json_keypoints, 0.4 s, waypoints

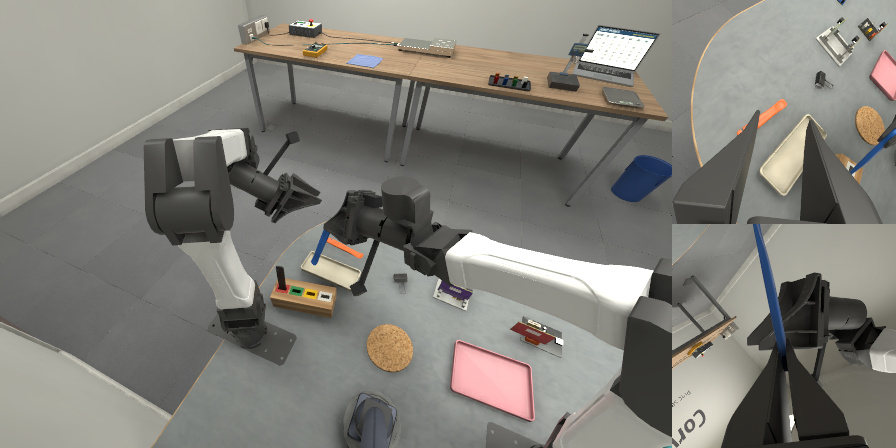R 269 198 187, 30 91 -28, -78 41 47, 5. L 356 271 178, 26 -77 -58, -82 -49 28, 40. Camera -88 31 643, 61 26 -75, 39 -92 0
{"right": {"points": [232.8, 89.2, 220.5, 278.9, 193.4, 181.0, 259.6, 203.5, 192.6]}, "left": {"points": [324.4, 363.5, 248.0, 331.2, 256.2, 186.9, 380.5, 285.6, 170.0]}}

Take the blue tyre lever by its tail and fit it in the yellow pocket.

{"right": {"points": [212.1, 88.0, 210.6, 224.3, 203.1, 177.5, 204.3, 204.6, 181.7]}, "left": {"points": [324.5, 363.6, 247.9, 331.2, 256.3, 186.9, 380.5, 285.6, 170.0]}}
